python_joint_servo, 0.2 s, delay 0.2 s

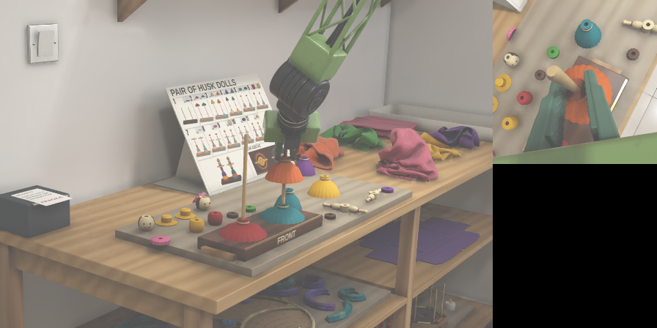R joints -8 57 94 -85 35 134, 1023 1 977, 43 -51 -74, -76 -65 0, 22. Torso joints 816. Camera 95 1469 1389, 56 -80 -24, -81 -58 3
arm.servo_j([-0.144, 0.991, 1.642, -1.485, 0.610, 2.336])
arm.gripper.move(0.022)
torso.move(0.816)

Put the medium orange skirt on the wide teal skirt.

arm.servo_j([-0.144, 1.053, 1.632, -1.561, 0.605, 2.428])
arm.gripper.move(0.016)
